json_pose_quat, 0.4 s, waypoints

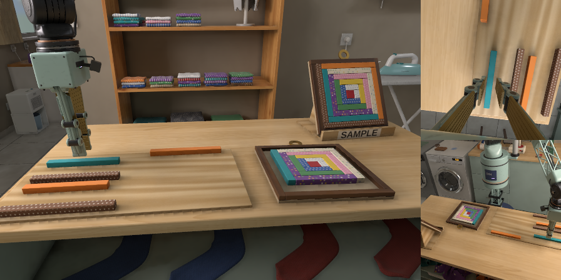R 797 630 69, -1 -2 -100, -100 0 1, 29. Base. Camera 105 340 371, 91 -7 -40, -8 -100 0
{"arm": {"position": [0.797, 0.630, 0.069], "rotation": [0.011, 0.708, -0.706, 0.003], "gripper": 0.029}, "base": [0.000, 0.000, 0.000]}

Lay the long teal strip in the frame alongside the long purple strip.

{"arm": {"position": [0.798, 0.632, 0.066], "rotation": [0.002, 0.711, -0.703, 0.002]}}
